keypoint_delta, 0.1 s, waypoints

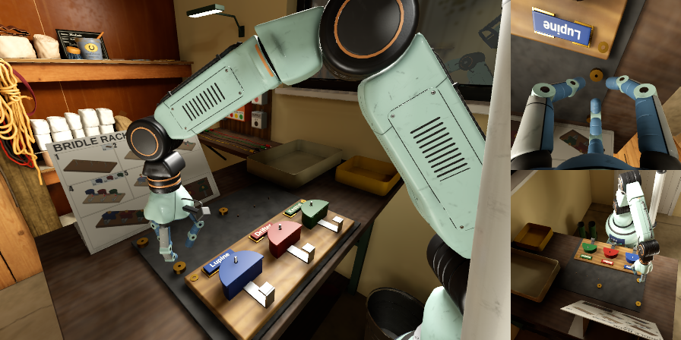R -173 365 405, 0 100 0, -85 0 -52, 36, tips 0 -27 146, 22 13 146, -22 13 147. Base. Camera 446, 0 41 91, 100 0 0

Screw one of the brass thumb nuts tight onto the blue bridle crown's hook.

R500504499504500502496499498t500499500i501500501m498501500
